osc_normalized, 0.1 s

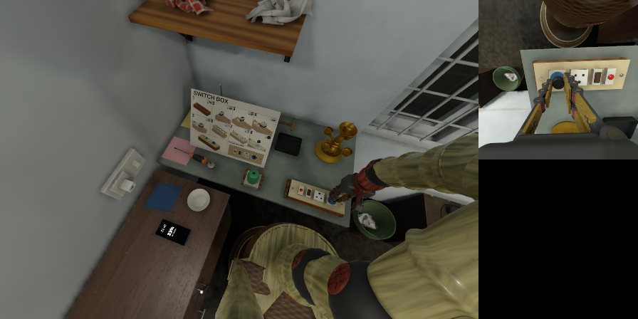R 336 -138 101, 0 1 -100, 7 100 1, 24. Base. Camera 36 206 858, 44 12 -89, 26 -97 0

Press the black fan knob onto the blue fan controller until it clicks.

[0.000, 0.000, 0.000, 0.000, 0.000, 0.000, 1.00, 0.000, 0.000, 0.000]
